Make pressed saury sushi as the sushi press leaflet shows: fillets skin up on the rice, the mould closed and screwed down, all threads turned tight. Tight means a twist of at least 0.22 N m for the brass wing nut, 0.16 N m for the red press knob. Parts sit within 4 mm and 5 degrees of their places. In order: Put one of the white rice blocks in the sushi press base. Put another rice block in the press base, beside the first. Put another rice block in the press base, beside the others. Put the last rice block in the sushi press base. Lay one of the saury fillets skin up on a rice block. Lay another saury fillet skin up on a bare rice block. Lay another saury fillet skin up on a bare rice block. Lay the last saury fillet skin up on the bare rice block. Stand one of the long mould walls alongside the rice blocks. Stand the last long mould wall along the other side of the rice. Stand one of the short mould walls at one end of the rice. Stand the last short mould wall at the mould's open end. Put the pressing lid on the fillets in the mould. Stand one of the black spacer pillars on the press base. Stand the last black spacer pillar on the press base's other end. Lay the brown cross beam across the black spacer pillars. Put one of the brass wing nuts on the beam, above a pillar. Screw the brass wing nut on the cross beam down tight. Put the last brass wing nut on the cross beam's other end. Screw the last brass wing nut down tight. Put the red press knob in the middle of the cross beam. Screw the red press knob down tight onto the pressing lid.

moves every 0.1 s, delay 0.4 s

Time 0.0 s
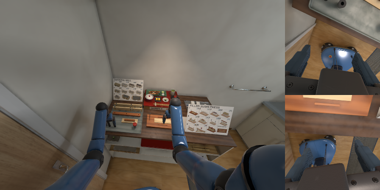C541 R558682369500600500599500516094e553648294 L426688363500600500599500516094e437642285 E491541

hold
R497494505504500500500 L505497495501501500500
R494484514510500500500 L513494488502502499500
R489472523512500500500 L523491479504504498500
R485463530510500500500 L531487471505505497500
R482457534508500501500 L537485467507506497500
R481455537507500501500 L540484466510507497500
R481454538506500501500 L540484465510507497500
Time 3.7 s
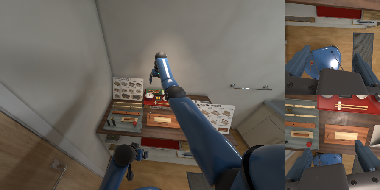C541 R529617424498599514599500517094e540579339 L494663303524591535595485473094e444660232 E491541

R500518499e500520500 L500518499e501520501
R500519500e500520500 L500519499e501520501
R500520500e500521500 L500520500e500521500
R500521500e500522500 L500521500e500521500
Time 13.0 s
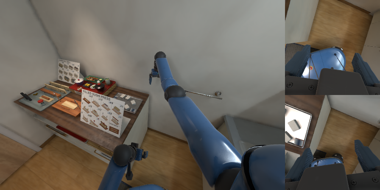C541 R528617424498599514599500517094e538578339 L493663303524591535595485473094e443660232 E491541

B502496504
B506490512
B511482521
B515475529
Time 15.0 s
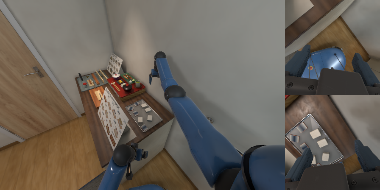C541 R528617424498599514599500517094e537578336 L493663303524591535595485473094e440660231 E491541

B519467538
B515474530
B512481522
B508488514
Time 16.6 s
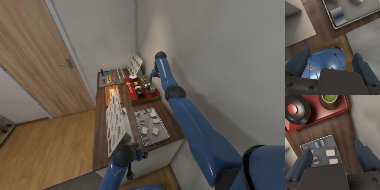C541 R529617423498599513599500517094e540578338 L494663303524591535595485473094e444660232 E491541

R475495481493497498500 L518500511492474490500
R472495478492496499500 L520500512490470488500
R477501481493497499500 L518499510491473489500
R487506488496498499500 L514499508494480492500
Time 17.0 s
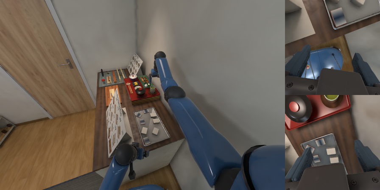C541 R527617422498599511598500518094e539579339 L496663304524591534597481483094e445660233 E491541

R495506494498499500500 L508500504497489496500
L503500501
hold
hold
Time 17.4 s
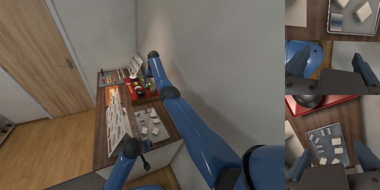C541 R516616414500600501597500522094e533578338 L504663309525591532591466525094e451660240 E491541

hold
hold
B497502495
R500500500 B488506481
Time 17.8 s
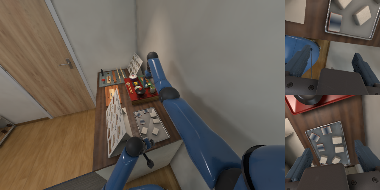C541 R516617413500600500597500523094e532580337 L506663309525591532588465531094e452659242 E491541

L500499499 B476513463
B468517451
B467518450
B473514460
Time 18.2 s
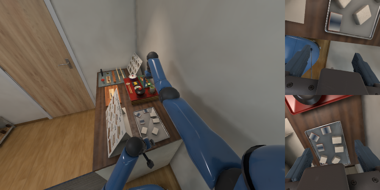C541 R516618412500600500597500523094e531580337 L506663309525591532588465531094e452659241 E491541

B485508477
hold
hold
hold
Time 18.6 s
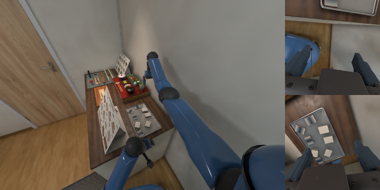C540 R516616413500600501597500523094e530580341 L505663310525591532588465531094e452659244 E491541

hold
hold
hold
hold
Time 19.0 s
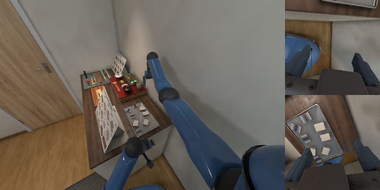C541 R516618412500600500597500523094e532580336 L506663309525591532588465531094e452659240 E491541

hold
hold
hold
L500502510498495501476
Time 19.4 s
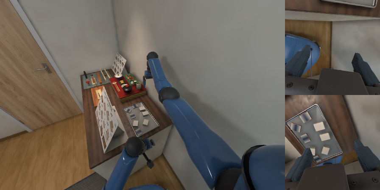C540 R516617413500600501597500523094e532580339 L505663310525591532588465531094e452659243 E491541

L500504523495489501500
L501507538493483501500
L501510548492479501500
L501511553490477501500
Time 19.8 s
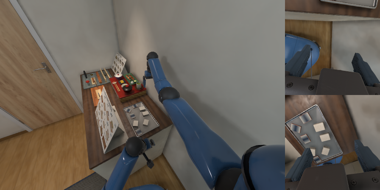C541 R516617413500600500597500523094e532580337 L505663310525592532588465532094e452659241 E491541

L501511555489476502500
L501511555488476503500
L501510553488476503500
L501509550489477503500
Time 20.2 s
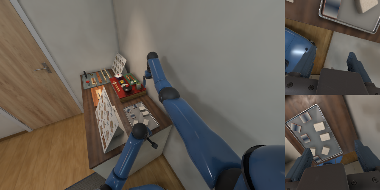C541 R516617413500600500597500523094e532580337 L506667328515595526576472559070e459656254 E491541

L501509547490478502500
L501507539492482501500
L501505528495488501500
L501502514498493501500
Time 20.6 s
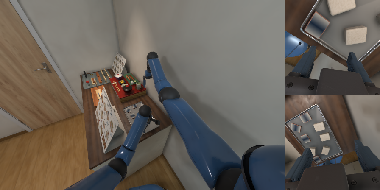C541 R516617413500600500597500523094e532580337 L506672352504599511550489586070e468644277 E491541

L501500504
hold
hold
hold
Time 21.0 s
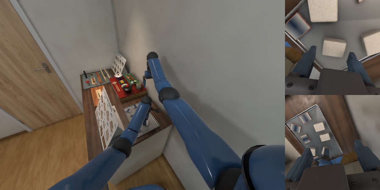C541 R516617413500600500597500523094e532580337 L506675367500600500528500596070e473628294 E491541

hold
L501509500
L501518499
L501521499
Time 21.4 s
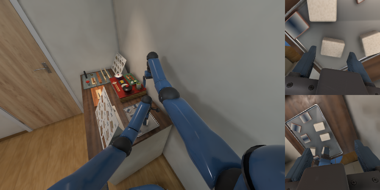C541 R516617413500600500597500523094e532580337 L506675368500600500527500596070e474627296 E491541

L501518500
L500510500
hold
hold
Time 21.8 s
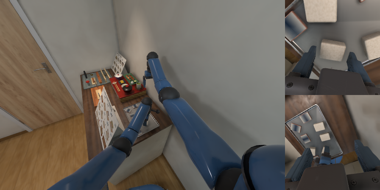C541 R516617413500600500597500523094e532580337 L507680368500600500527500596070e474628295 E491541

L500499499500500500478
hold
hold
hold
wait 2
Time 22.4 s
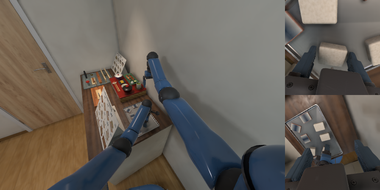C541 R516617413500600500597500523094e532580337 L507684368500600500527500596070e473628295 E491541

hold
hold
L500487499
L499475496501501499500
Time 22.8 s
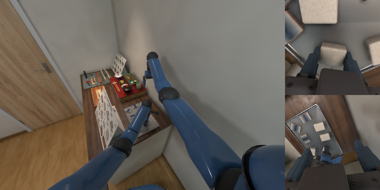C541 R516617413500600500597500523094e532580337 L507684367500600500527500596050e473628295 E491541

L495473485504502498500
L491478472506503497500
R499500499502500500476 L490481468507504497500
R498505499507500501500 L491487471507503497500
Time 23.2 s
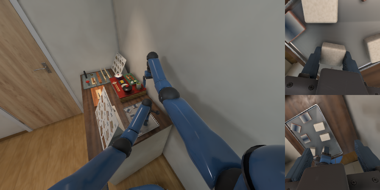C541 R516617413500600500597500523094e532580337 L507680367500600500527500596048e473628295 E491541

R497511498511500503500 L492492474507503497500
R497512498513499503500 L493494476506503497500
R497513497512499503500 L493493476507503497500
R495524490 L490490466509504496500
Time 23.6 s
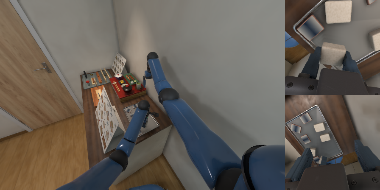C541 R516618413499600503597500523094e532581337 L503671356505599510532489594048e469639284 E491541

R492539482500499500500 L486487453512505495500
R489549477496498498500 L484485447512506495500
R489553475494498498500 L484485448510506496500
R489554475492498498500 L487494460506504498500
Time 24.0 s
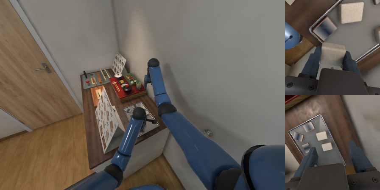C541 R514624411495598520597500524070e532602331 L500667345511597521535476591048e464648272 E491541

R490554475491498498500 L492504474501503500500
R493553479491498498500 L497505488
R494551483491498498500 L500502497
R496542490494499498500
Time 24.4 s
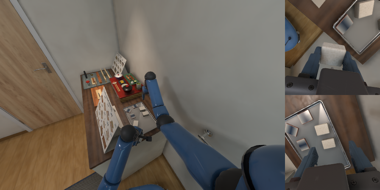C541 R510646402497599514596500526070e531617324 L493661323520591536540459582048e454658250 E491541

R499531495
R500517498
hold
hold
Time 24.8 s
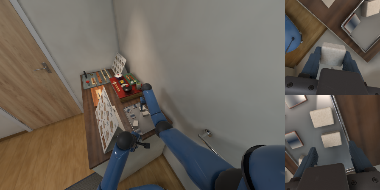C541 R506669393500600500596500529070e530625318 L492663318520591535542459581048e450659242 E491541

L500500500
R500500500
R500507501500499501500
R499516502500498501500
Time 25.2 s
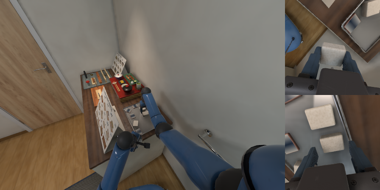C541 R506675392500600500596500529070e530626317 L492663318520591535542460581048e450659243 E491541

R499519501
R500518501
R500511500
R500503500
hold
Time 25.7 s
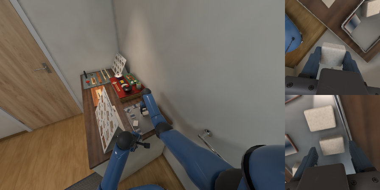C541 R506679393500600500595501531070e530626317 L492663318520591535542460581048e450659243 E491541

R500499500501500500478
hold
R500500499
hold
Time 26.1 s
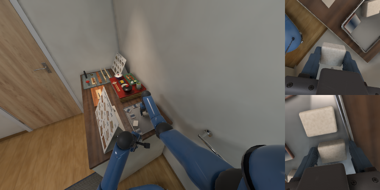C541 R506684393500600500595501531070e530626316 L492663318520591535542460581048e450659242 E491541

hold
hold
hold
hold
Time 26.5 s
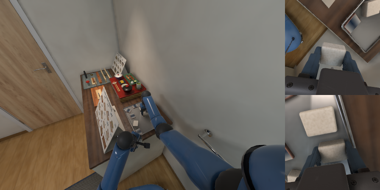C541 R506684393500600501595500531053e530627316 L492663318520591535542460581048e450659242 E491541

R500489500
R500476500
R500462502500499500500
R501452504
R501447509501498500500
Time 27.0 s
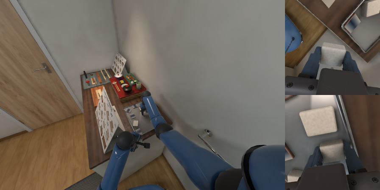C541 R506684393500600501595500531049e530627316 L492663318520591535542460581048e450659242 E491541

R501446513502496500500
R501447518503494500500
R501448522504493500500
R501448524504493501500
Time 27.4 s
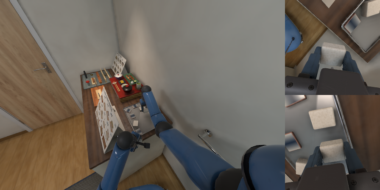C541 R506669394499600501595500532049e529624318 L492663318520591535542460581048e450659242 E491541

R501448525504493501500
R501449525504493500500
R501449524504493500500
R501451523504493500500
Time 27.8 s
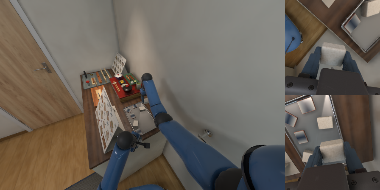C541 R506645401499600505592499539049e528612326 L492663318520591535542460581048e450659242 E491541

R501456521504494500500
R500472516503496501500
R500488510502497501500
R500497505
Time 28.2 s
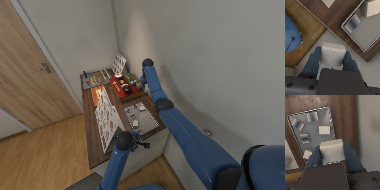C541 R507623412497599511587497549049e528592334 L492663318520591535542460581048e450659242 E491541

hold
hold
hold
hold
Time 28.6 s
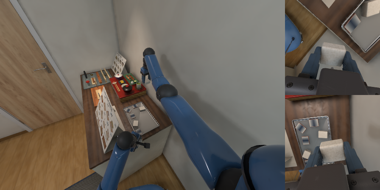C541 R507610420496599514583496555049e528574337 L492663318520591535542460581048e450659243 E491541

hold
hold
R500500499
hold
R500499499
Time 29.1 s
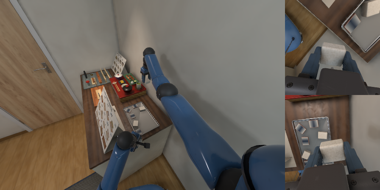C541 R507610420496599515583495555049e528574337 L492663318520591535542460581048e450659242 E491541

hold
hold
B499501500
B498505499
B497511497
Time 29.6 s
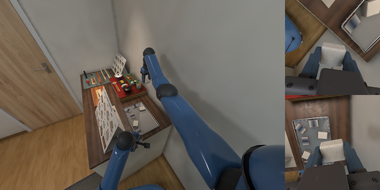C541 R507610420496599515583495555049e528574337 L492663318520591535542460581048e450659242 E491541

B496516495
B495521494
B494527493
B492532491
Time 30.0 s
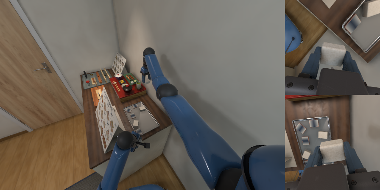C541 R507610420495599515583496555049e528574337 L491663318520592535542460581048e450659242 E491541

B491536490
B491539489
B490543488
B489548487
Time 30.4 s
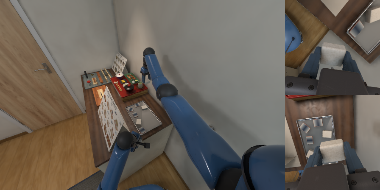C541 R507610420495599515583496555049e529574337 L492663318520592535542460581048e451659243 E491541

B488552485
B488553484
B487555485
B487557485
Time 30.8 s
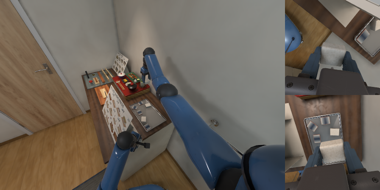C541 R507610420495599515583496555049e529574338 L491663318520592535542460581048e451659243 E491541

B486557484
B486557484
B486558484
B486557484
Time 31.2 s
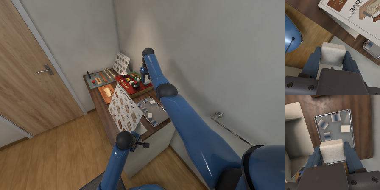C541 R506609420496599515583495555049e529574339 L491663318520591535542460581048e452660244 E491541

B486557484
B487555484
B487554485
B488551486
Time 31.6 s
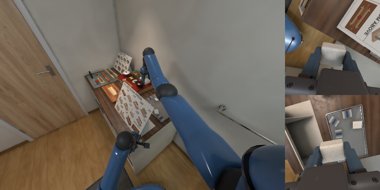C541 R506609420495599515583495555049e529574339 L491663318520591535542460581048e451660244 E491541

B489548486
B490544487
B490541488
B491537490
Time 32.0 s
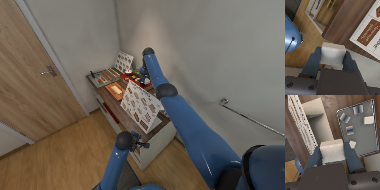C541 R506610420496599515583495555049e529574339 L491663318520591535542459581048e452659244 E491541

R499501501 B492533491
B493528492
B494523494
B495517495
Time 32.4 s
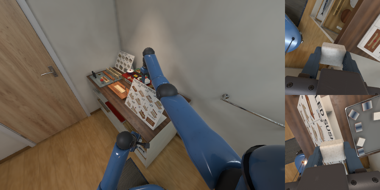C541 R506609420496599515583495555049e529574338 L491663318520591535542460581048e451659243 E491541

B497512496
B499507498
hold
hold
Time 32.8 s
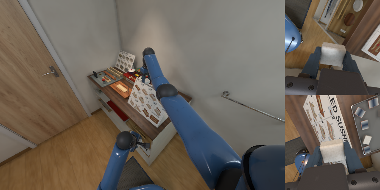C541 R506609420496599515583495555049e529575338 L491663318520591535542459581048e451659243 E491541

hold
hold
hold
hold
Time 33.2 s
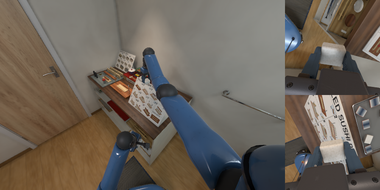C541 R506610420496599515583495555049e527575337 L491663318520591535542459581048e449659243 E491541

B501501500
B503503499
B506506497
B509509496
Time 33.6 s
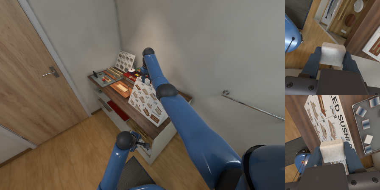C541 R506609420495599515583495555049e527574337 L491663318520591535542460581048e449660243 E491541

B511511495
B513513494
B516516493
B518519492
